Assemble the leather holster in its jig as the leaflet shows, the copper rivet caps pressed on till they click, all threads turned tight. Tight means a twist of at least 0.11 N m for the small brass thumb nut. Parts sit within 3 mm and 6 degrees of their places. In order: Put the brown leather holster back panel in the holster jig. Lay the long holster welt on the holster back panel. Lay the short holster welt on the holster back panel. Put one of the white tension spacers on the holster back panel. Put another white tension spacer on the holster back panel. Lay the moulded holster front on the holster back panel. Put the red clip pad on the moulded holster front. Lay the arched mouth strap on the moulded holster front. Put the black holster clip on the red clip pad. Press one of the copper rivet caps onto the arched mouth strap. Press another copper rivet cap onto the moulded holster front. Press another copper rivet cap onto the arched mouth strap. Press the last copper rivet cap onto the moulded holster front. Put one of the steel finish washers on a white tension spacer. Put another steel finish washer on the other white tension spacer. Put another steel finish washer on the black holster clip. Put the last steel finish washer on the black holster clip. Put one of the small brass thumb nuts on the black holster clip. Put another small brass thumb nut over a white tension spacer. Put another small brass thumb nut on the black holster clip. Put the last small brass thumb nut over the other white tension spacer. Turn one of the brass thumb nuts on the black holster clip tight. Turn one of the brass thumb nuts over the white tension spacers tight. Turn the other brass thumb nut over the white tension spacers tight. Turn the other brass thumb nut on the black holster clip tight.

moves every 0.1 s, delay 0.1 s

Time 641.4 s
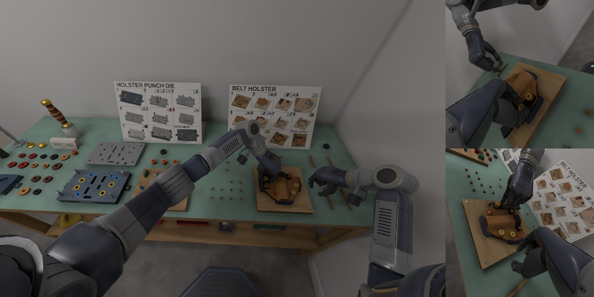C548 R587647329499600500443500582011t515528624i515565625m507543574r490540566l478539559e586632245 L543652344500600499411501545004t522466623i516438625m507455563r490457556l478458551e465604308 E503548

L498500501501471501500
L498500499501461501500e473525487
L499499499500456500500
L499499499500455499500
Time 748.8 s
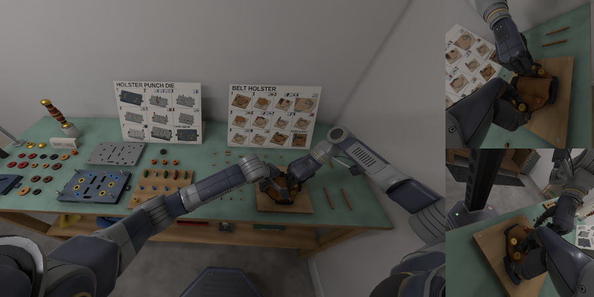C548 R572653337500600500407500462015t515525624i515568625m506544574r490540566l478539559e612592278 L542652336500600500426500432015t516474624i516432625m506457574r490460566l479460559e451622295 E503548

hold
hold
hold
hold
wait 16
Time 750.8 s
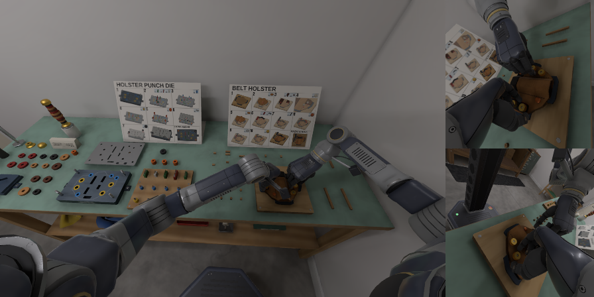C548 R572653337500600500407500462015t515525624i515568625m506544574r490540566l478539559e612592278 L542652336500600500426500432015t516474624i516432625m506457574r490460566l479460559e451622295 E503548

hold
hold
hold
hold
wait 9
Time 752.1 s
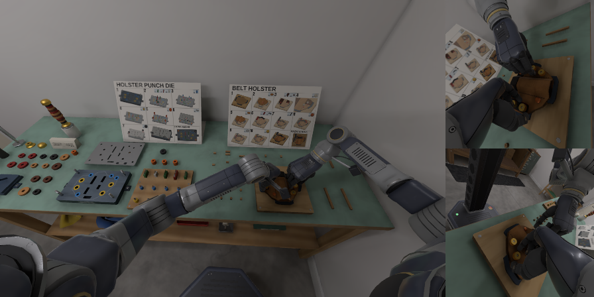C548 R572653337500600500407500462015t515525624i515568625m506544574r490540566l478539559e612592278 L542652336500600500426500432015t516474624i516432625m506457574r490460566l479460559e451622295 E503548

hold
hold
hold
hold
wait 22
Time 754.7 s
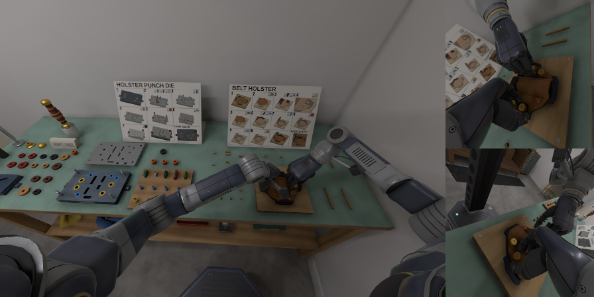C548 R572653337500600500407500462015t515525624i515568625m506544574r490540566l478539559e612592278 L542652336500600500426500432015t516474624i516432625m506457574r490460566l479460559e451622295 E503548

hold
hold
hold
hold
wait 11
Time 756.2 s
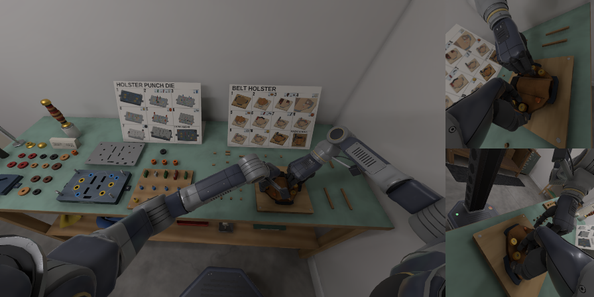C548 R572653337500600500407500462015t515525624i515568625m506544574r490540566l478539559e612592278 L542652336500600500426500432015t516474624i516432625m506457574r490460566l479460559e451622295 E503548

hold
hold
hold
hold
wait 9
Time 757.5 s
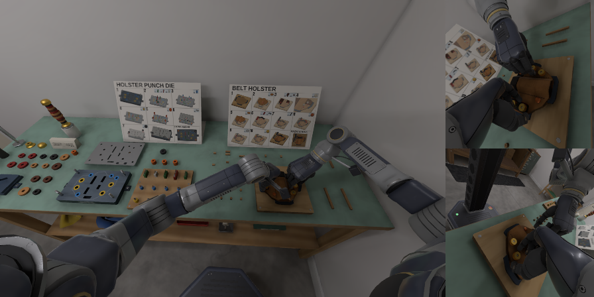C548 R572653337500600500407500462015t515525624i515568625m506544574r490540566l478539559e612592278 L542652336500600500426500432015t516474624i516432625m506457574r490460566l479460559e451622295 E503548

hold
hold
hold
hold
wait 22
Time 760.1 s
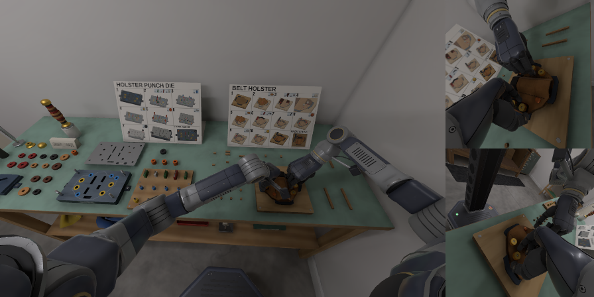C548 R572653337500600500407500462015t515525624i515568625m506544574r490540566l478539559e612592278 L542652336500600500426500432015t516474624i516432625m506457574r490460566l479460559e451622295 E503548

hold
hold
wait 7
Rt500504500i500495500 Lt499496500i499503500
L498500500
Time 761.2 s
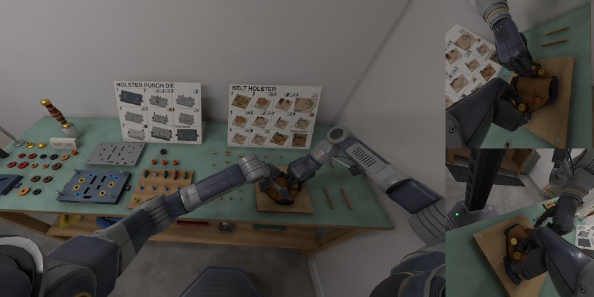C548 R572653337500600500407500462015t515526624i515568626m506544574r490540566l478539559e612592278 L542652336500600500426500432015t516474624i516432625m506457574r490460566l479460559e451622295 E503548

Rt500504500i500494500
Rt500503500 Lt500497500i500503500
Rt500503500 Lt500497500i500503500
R499500499500503500500i501496499 L499499499500504500500i500504500
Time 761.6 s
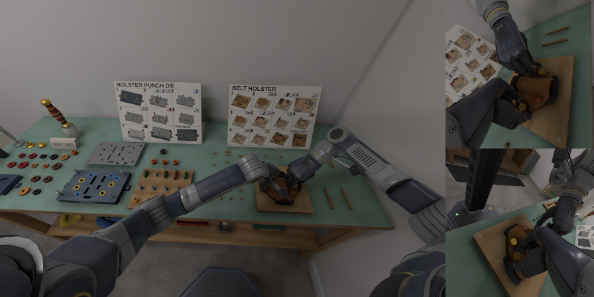C548 R572653337500600500407500462007t515530624i515562626m506544574r490540566l478539559e612592278 L542652336500600500426500432008t515470624i515435625m506457574r490460566l479460559e451622295 E503548

R499500499500520500500t501508498i502489497m500500498r500500498l501500498 L499499499500521500500t500501500i501500500
R499500499500538499500t501512496i502485495m500500497r500500497e512511465 L499499499500538500500t501495499i501505499m500500499r500500499l500500499
R499500499500546499500m500500497l501500497 L499499499500546500500t501488496i502512496m500500497r500500497l500500498
R499500499500548500500t503512496m500500497r500500497e509512456 L499499500500548500500t502481494i503519494l501500497
